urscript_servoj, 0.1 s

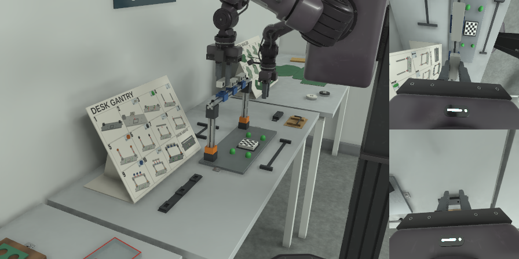R joints 95 78 -123 93 -62 -1 104, 399 -474 872, 0 0 -100, 0 -100 0, 24. L joints 115 16 -109 108 -70 19 92, 410 14 1052, 0 0 -100, -100 0 0, 21. Torso joints 797. Base. Camera -75 1174 1399, 42 -82 -39, -89 -46 2
servoj([1.6515, 1.3686, -2.1428, 1.6224, -1.0753, -0.0105, 1.8138]) # right
rq_move(200) # right
servoj([2.0070, 0.2753, -1.9110, 1.8886, -1.2291, 0.3281, 1.6003]) # left
rq_move(207) # left
set_torso([0.797])
set_base([0.000, 0.000, 0.0000])

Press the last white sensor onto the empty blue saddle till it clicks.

servoj([2.0077, 0.2780, -1.9114, 1.8904, -1.2297, 0.3279, 1.5991]) # left
rq_move(255) # left
set_base([0.000, 0.000, 0.0001])
